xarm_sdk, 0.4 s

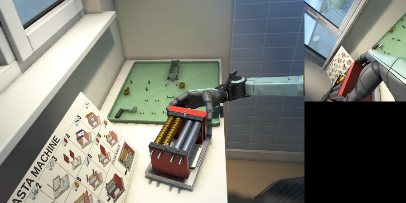R 368 441 112, -52 86 0, 85 52 -2, 115, tips 17 -16 146, 28 130 146, 6 130 148, -15 130 144. Base. Camera -211 913 720, 70 -40 -59, -56 -82 -11
arm.set_servo_cartesian([368.4, 440.7, 111.9, -94.9, -89.1, 36.1])
arm.set_gripper_position(850)
arm.move_thumb(16.8, -15.5, 145.8)
arm.move_index(28.0, 130.4, 146.5)
arm.move_middle(6.4, 130.3, 147.9)
arm.move_ring(-15.1, 130.4, 143.8)
base.move(0.0, 0.0, 0.0)

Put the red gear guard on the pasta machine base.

arm.set_servo_cartesian([369.3, 440.5, 110.8, -137.1, -89.9, 78.3])
arm.move_thumb(17.1, -16.5, 145.8)
arm.move_index(28.0, 131.7, 146.4)
arm.move_middle(6.2, 131.9, 147.8)
arm.move_ring(-15.1, 132.0, 142.8)
